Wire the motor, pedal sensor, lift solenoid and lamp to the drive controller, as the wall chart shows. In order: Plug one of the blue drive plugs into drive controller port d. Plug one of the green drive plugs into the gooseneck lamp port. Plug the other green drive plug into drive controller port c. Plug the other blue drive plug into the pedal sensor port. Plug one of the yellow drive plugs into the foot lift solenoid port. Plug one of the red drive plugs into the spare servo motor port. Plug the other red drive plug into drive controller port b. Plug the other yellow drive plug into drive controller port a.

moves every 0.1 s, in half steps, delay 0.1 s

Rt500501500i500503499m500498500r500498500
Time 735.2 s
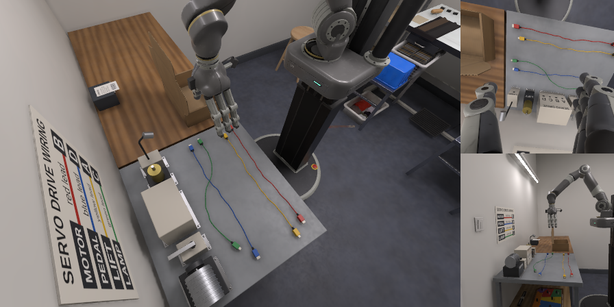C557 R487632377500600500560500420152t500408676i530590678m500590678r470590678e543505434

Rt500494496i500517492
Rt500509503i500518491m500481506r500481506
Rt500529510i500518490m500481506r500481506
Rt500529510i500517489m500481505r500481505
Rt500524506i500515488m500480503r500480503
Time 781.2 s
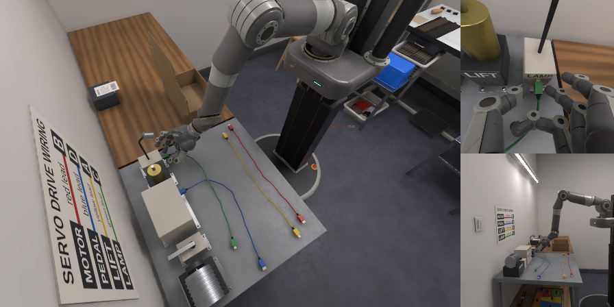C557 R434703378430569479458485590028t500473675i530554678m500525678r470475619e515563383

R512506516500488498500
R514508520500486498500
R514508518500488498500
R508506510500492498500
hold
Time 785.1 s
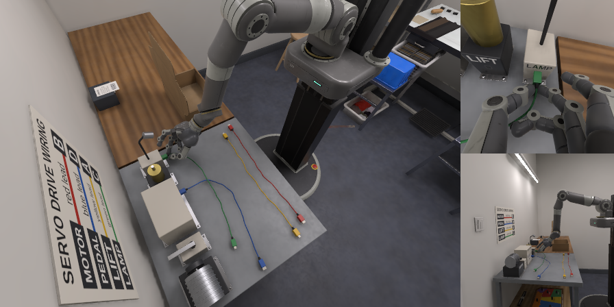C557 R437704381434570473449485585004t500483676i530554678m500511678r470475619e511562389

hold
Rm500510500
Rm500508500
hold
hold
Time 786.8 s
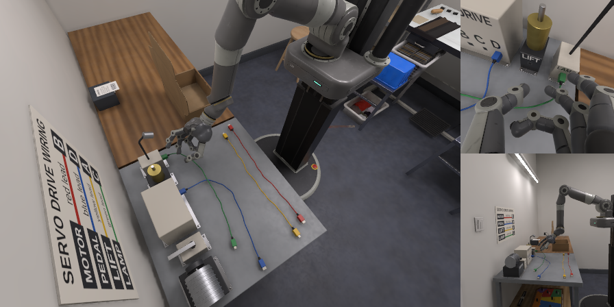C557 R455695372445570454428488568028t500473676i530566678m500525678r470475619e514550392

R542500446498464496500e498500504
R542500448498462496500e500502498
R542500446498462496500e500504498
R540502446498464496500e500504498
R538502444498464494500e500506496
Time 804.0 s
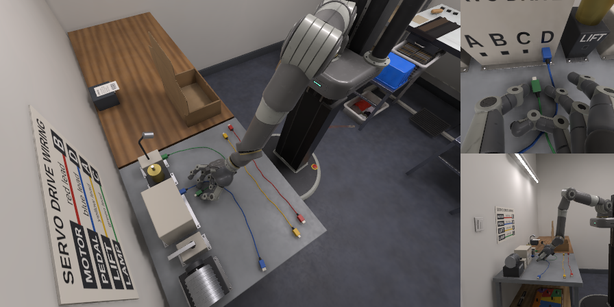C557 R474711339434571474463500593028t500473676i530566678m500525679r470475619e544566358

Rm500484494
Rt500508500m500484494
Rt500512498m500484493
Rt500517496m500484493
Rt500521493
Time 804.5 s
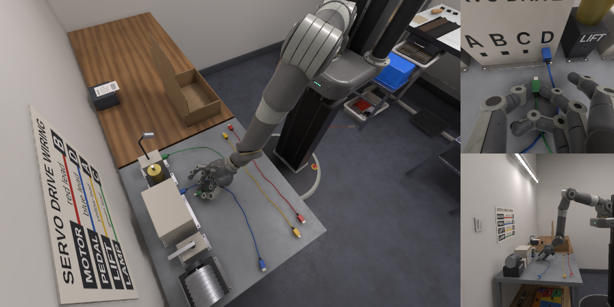C557 R474711339434571474463500593012t500478678i530566678m500513675r470475619e543566358

Rt500524490
Rt500525487m500483492
hold
hold
hold
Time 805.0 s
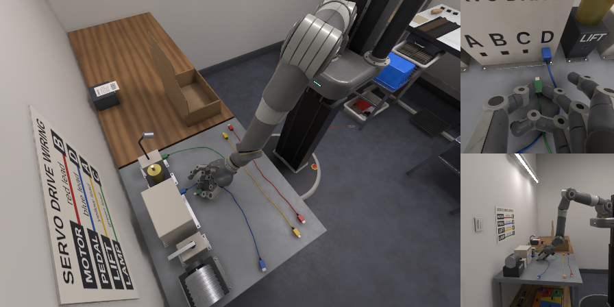C557 R474711339434571474463500593011t500485676i530566678m500520677r470475619e543566358

hold
R506494504
R510488508
R510496506
R508508504
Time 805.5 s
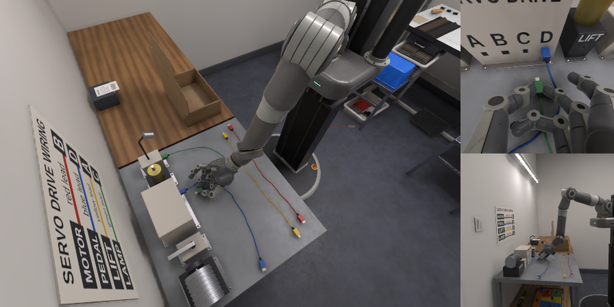C557 R475709340434571474463500593011t500487675i530566678m500521677r470475619e544564359

R504510502
hold
hold
Rt500487500i500508500m500504500
Rt500486499i500505501m500509500
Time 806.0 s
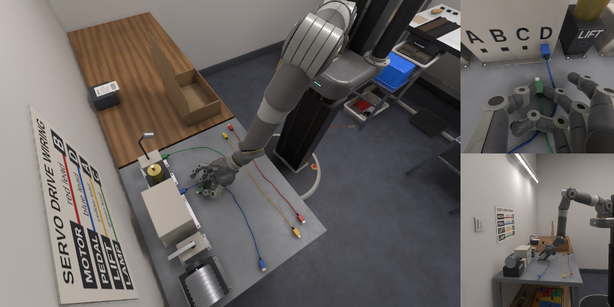C557 R476711341434571474463500593011t500487675i530566678m500521677r470475619e544565358

Rt500488497i500505501m500510500
Rt500488499i500505500m500506500
Rt500496501i500506500m500499501
Rt500500503i500506500m500496501
Ri500506500
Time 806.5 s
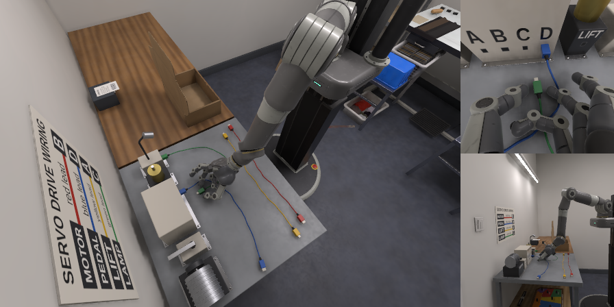C557 R476711340434571474463500593034t500471673i530576679m500529677r470475619e544565358

Ri500506500
Ri500506500
Ri500506499
Ri500507498
Ri500508498
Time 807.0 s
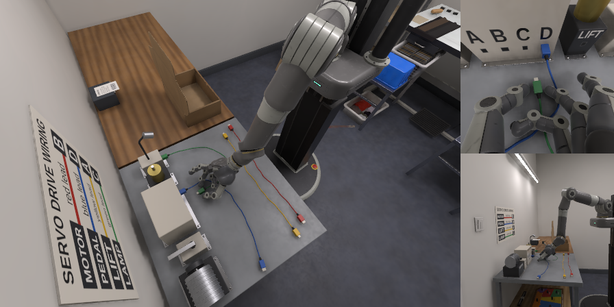C557 R476711340434571474463500593029t500473676i530587679m500525678r470475619e544565358

R500500502500498500500i500507498
R498500506500488500500
R496500508500478500500
R496500508500474500500e464498522
R498500506500476498500
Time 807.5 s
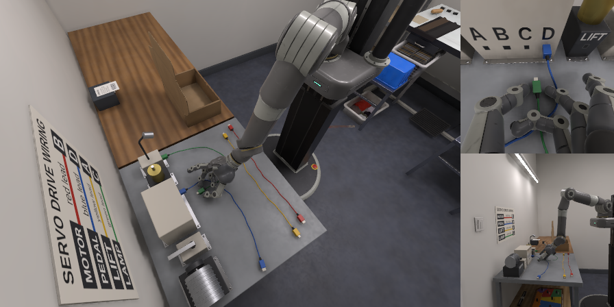C557 R476711341437571468455499589029t500473676i530595676m500525678r470475619e540565361

R500500502500484498500
hold
R500500502
hold
hold
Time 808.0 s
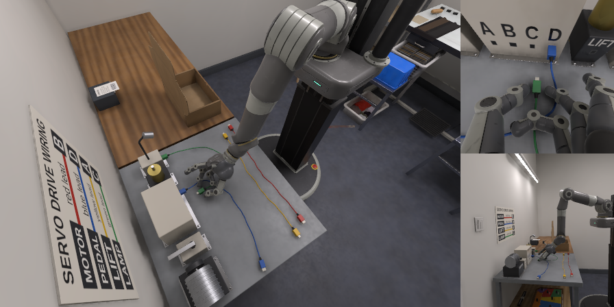C557 R476711342441571461445500583028t500473676i530595676m500525678r470475619e535564364

hold
Rt500510500m500486497
Rm500485496
Rm500485496
Rt500506500m500486495
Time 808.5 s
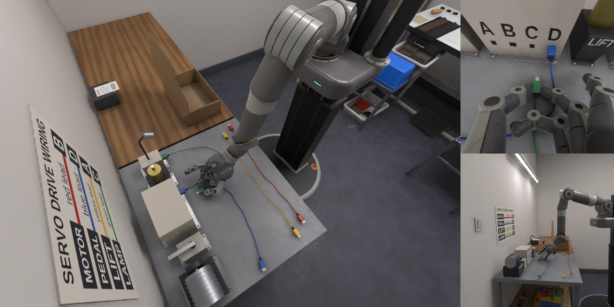C557 R476711342441571461445500583013t500479676i530595676m500515676r470475619e535564364

Rt500510499m500485494
Rt500514498
Rt500518495
Rt500521492
Rt500521489
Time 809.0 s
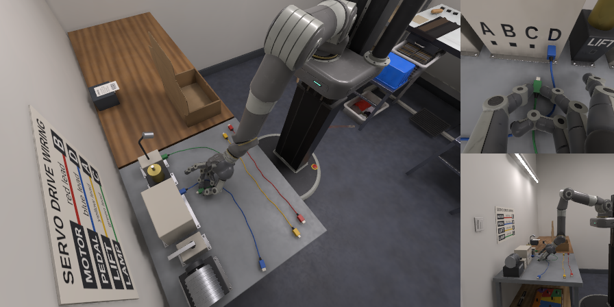C557 R476711342442571461445500583011t500482678i530595676m500516676r470475619e535564364

hold
hold
hold
hold
R504486502
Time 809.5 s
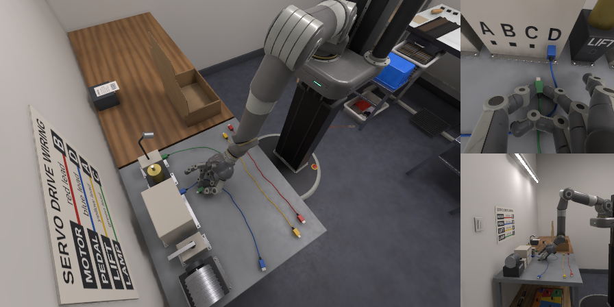C557 R476711342441571461445500583011t500487675i530595676m500521677r470475619e535564364

R508466504502502502500
R514438502506508506500
R514426492510514508500e582440478
R496454462512518508500e596478460
R472492438512520508500
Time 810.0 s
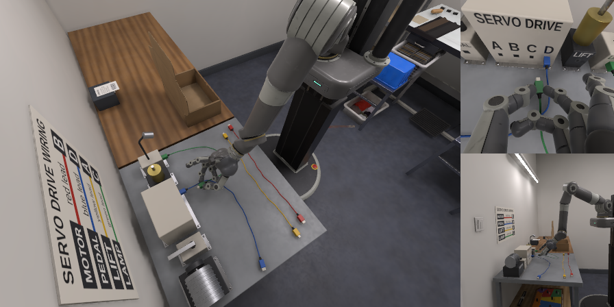C557 R478698341436570469451493587011t500487675i530595676m500521678r470475619e545554362

R460520438510516506500
R460528454508510506500
R468524474506506504500
R480516486
R492508492
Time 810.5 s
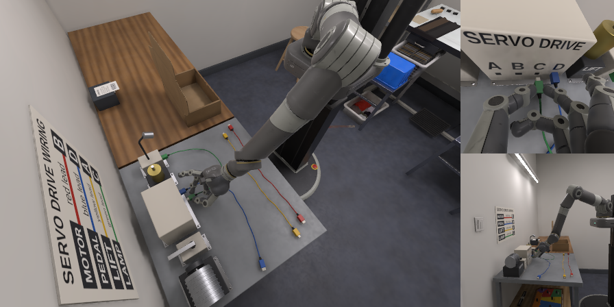C557 R468702329430569482461485591011t500487675i530595676m500521678r470475619e559565352

hold
R500500500
hold
hold
R496500500502500502500
R494500500504502504500
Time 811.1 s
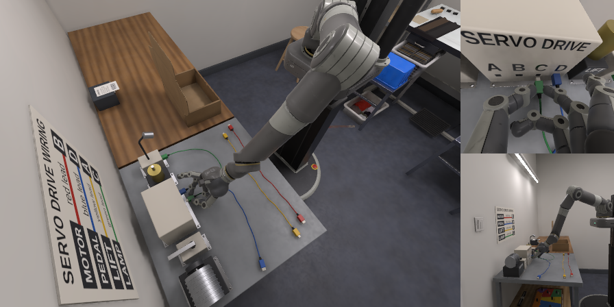C557 R468703329430569482461485591011t500487675i530595676m500521678r470475619e560567351

R494502496506502504500
R494500494506502502500
R494500496
R494498494
R492500496500500502500
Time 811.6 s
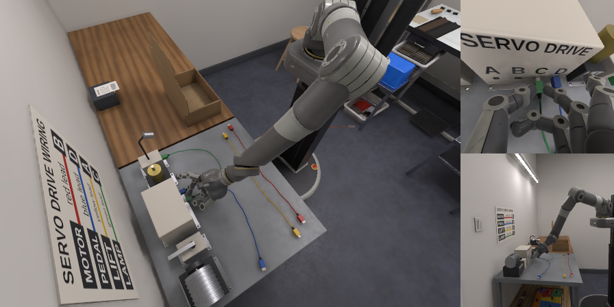C557 R466703328429568485463480591011t500487675i530595676m500521678r470475619e565571349

R490500496
R488500494
R488500494
R488500494
hold
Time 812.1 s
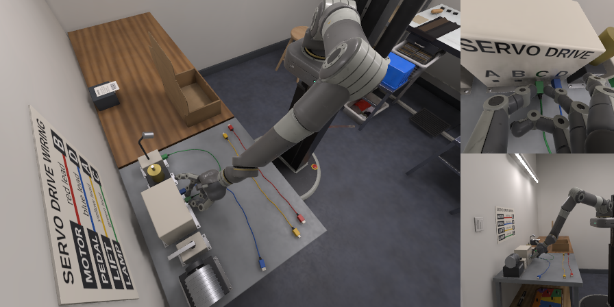C557 R465703327428568486463480591011t500488674i530595676m500522678r470475619e565572348

R494500498
R498500500
R500500500
hold
R498500500
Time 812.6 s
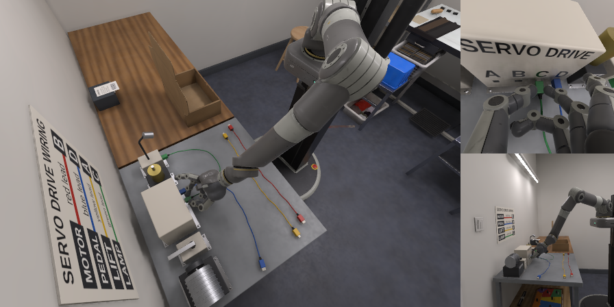C557 R465703327428568485463480591011t500488674i530595676m500522678r470475619e565572348

hold
Rt500487500i500508496m500502500
Rt500486499i500518490m500504500
R498500500t500488497i500517490m500506500
Rt500489499i500517489
Rt500495502i500516487m500500501
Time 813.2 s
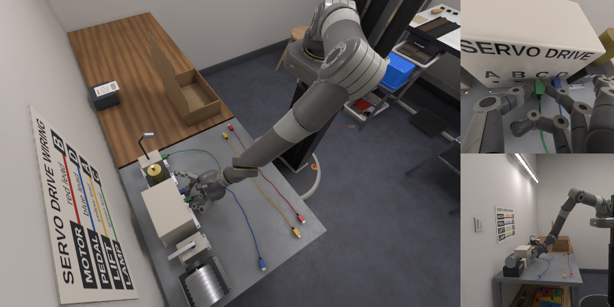C557 R465703327428568485463480591027t500476672i530612667m500526678r470475619e565572349

Rt500499503m500498500
Rt500501503i500506494
Ri500506494m500498500
hold
Ri500506494
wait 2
